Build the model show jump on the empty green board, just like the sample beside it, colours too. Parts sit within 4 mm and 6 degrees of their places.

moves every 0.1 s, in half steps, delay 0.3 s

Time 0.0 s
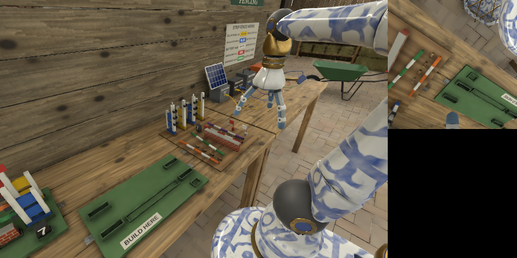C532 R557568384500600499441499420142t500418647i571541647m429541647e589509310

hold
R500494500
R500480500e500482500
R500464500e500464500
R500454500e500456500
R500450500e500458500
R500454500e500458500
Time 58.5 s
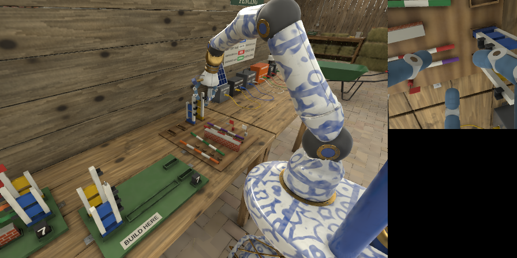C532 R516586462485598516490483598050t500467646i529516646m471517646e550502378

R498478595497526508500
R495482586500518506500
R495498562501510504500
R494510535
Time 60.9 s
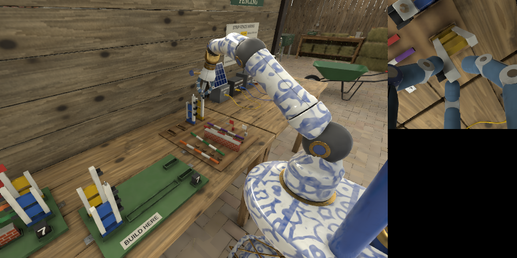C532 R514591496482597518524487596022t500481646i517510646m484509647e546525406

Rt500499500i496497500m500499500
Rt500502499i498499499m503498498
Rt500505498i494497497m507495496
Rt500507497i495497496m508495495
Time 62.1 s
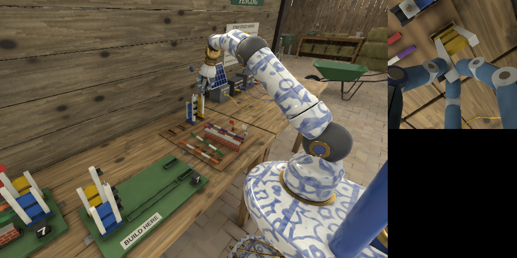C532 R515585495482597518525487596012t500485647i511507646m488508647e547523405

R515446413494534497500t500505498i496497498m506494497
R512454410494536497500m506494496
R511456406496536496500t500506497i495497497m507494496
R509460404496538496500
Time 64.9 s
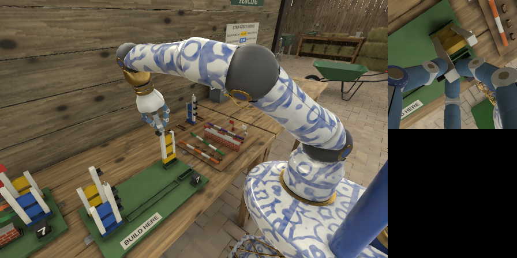C532 R471583392520596519596485476012t500485646i511506646m487507647e525521332

hold
R505506506497500500500
R508514509496502498500
R507510507
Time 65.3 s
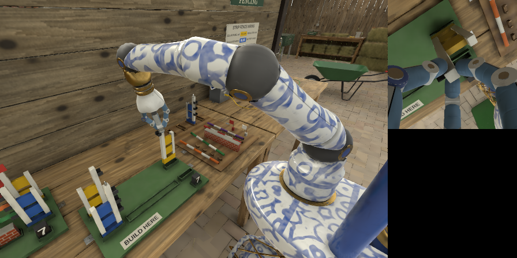C532 R471583392520596519596485476012t500485646i511506646m488507647e525520332

hold
hold
hold
hold
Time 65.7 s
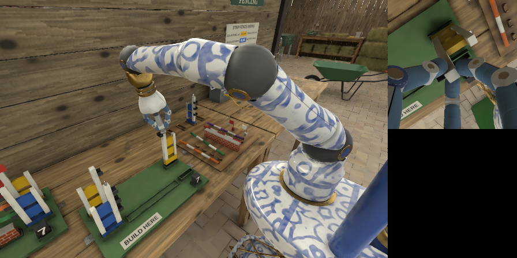C532 R473585393520596517596484476012t500485646i511506646m487507647e525520333

R500500497
R500502497499498499500
R500504500
R500508500
R500508500
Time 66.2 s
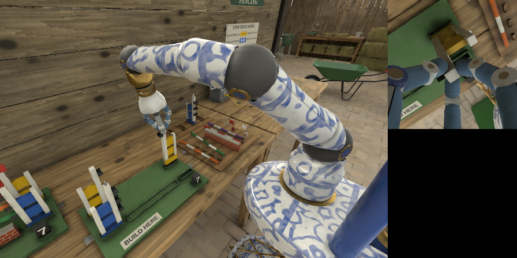C532 R473585393520596517596484476012t500485646i511506646m487507647e525520333

R500508500
R500508500i498498498m506493496
R501510499
R501510499
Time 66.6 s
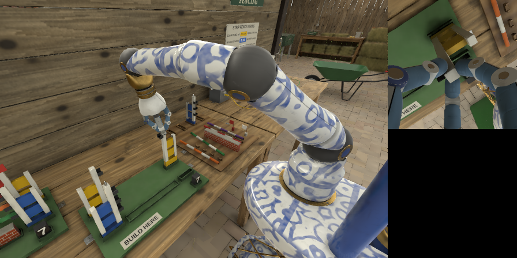C532 R473586393521596517596483477012t500485646i511506646m487507647e524521333

R501510501
R501508501
R500508500
hold
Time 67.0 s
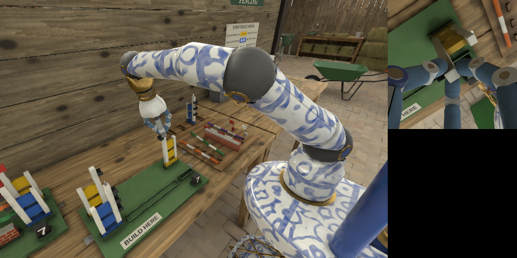C532 R473589392521596517596483477012t500485646i511506646m488507647e524521333

hold
hold
Rt500503499i499499499m503496498
Rt500501500i499500500m501500500
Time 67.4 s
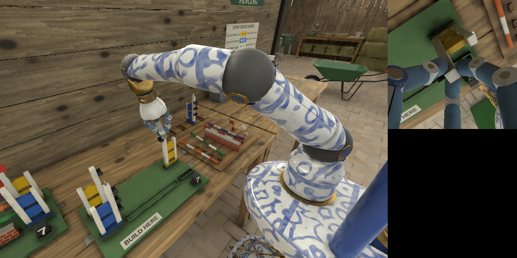C532 R473590393521596517596484477012t500485646i511506646m488508647e524522332

Rt500499500i501500500m499500500
Rt500498500i502501500m498501500
Rt500497500i502501500
Rt500497500i503502500m497501500
R501500501t500492500i508505501m492504500
Rt500487500i513507501m488507500
R500500500t500486500i514508501m487507500
Rt500491500i510506500
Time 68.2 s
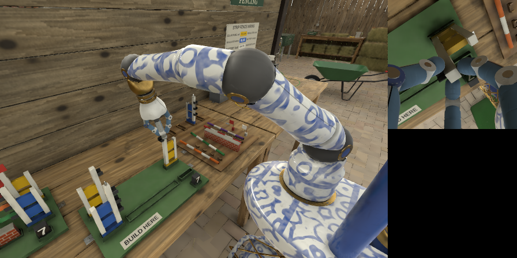C532 R473590393521596517596483477019t500481647i514508646m485509647e524522332

hold
hold
hold
hold
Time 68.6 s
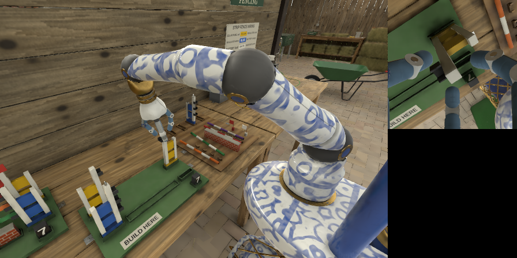C532 R473590393521596517596483477049t500467647i528516647m472516647e524522332

R500488500
R500470500
R503456506
R505450512
R509452530500492500500
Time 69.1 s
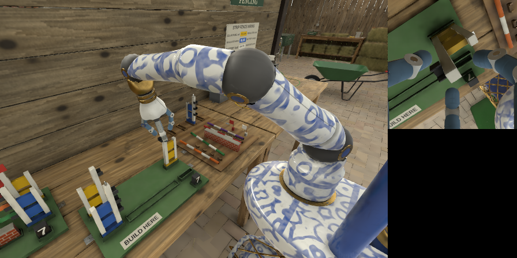C532 R473589393521596517596483477051t500467647i529517647m471517647e524522333

R514458556496480501500e506486530
R514464571494470503500e507482540
R514476574494464503500
R514484571496462504500
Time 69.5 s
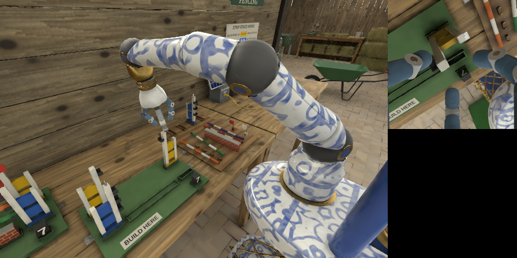C532 R474579396520596517596484479051t500467647i529517647m471517647e526518336

R513488570497462503500
R513492570497462503500
R512496571497462503500
R514498571497462503500
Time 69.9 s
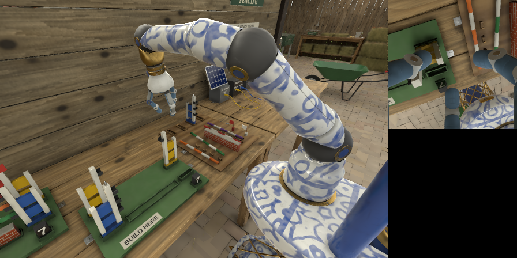C532 R477574409515597517599485501051t500467647i529517647m471517647e528514345

R514500571498462504500
R516502570498462504500
R517502569500462503500
R519504570501462504500
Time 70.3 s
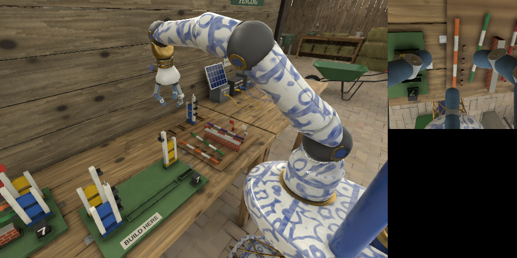C532 R480573427507598517593487534051t500467647i529517647m471517647e529512355

R520504569501462504500
R522504570501462504500
R523506569503464503500
R524506567504464504500
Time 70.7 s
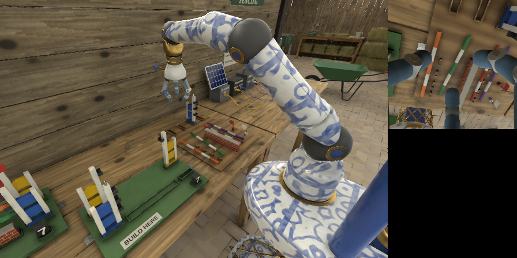C532 R483573440501598517582490556051t500467647i529517647m471517647e532511365

R526506566504462504500
R529506566506462503500
R532506566506462503500
R533506568506464503500
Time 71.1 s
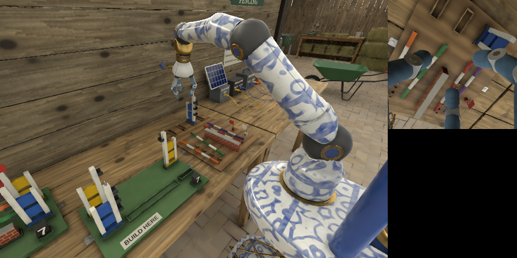C532 R488575455493598517563491577051t500467647i529517647m471517647e535512376

R538508571506466503500e517518550
R533514562506474503500
R523520542
R513518520501496501500
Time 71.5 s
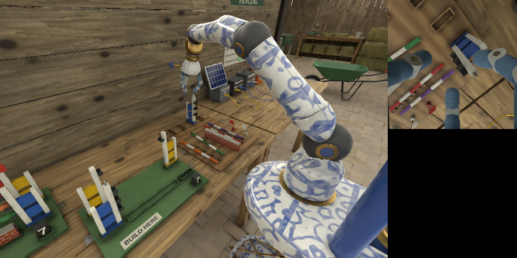C532 R494576469486597518539489591051t500467647i529517647m471517647e540514387

R505508509
hold
hold
hold
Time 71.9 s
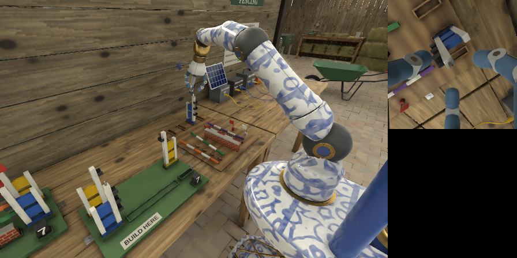C532 R501580481482597518524487596051t500467647i529517647m471517647e542517394

R501512501t500505500i495497500m505497500
R504526504
R504536504t500505500m505497500
R503542503t500505500i495497500m506497500
R501538501t500505500i495497500m505497500
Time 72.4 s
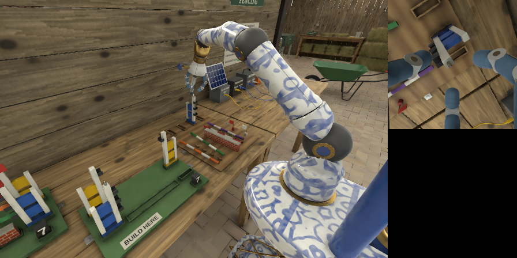C532 R501581481481597518524487596051t500467647i529517647m471517647e542517395

R501530501t500505500m506497500
R500516500t500505500i495497500m506497499
Rt500505500i495497500m506497499
Rt500505500i495497500m505497500
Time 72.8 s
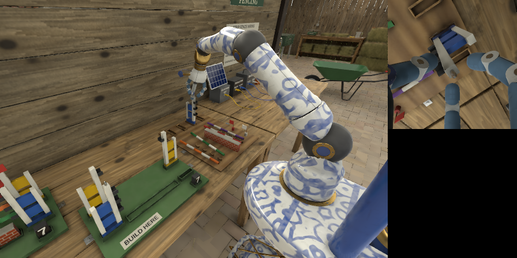C532 R502590482482597518524487596035t500474647i522513647m478513647e541519395

Rt500505500i495497500m504497500
Rt500505500i495497500m504497500
Rt500505500i495497500m505497500
Rt500501500i495497500m501500500
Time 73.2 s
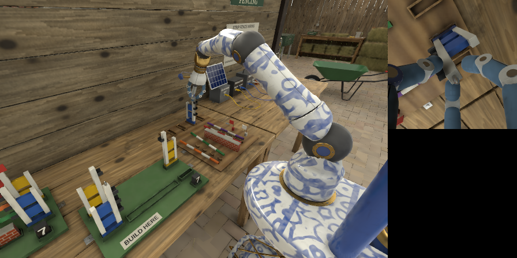C532 R502592482482597518524487596022t500480647i517510647m485509647e540519396

Rt500502499i498499499m502498499
Rt500505497i494497496m507496496
Rt500506497m508495496
Rt500505498i496498498m506496497
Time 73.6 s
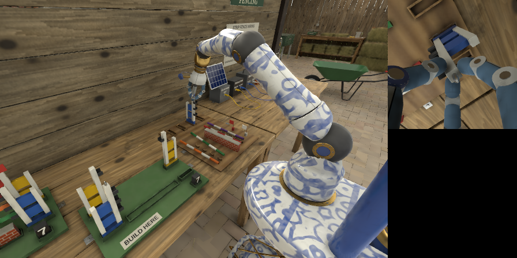C532 R502592482481597518524487596014t500484647i513507648m487508648e541519395

Rm505495497
hold
hold
R500482500
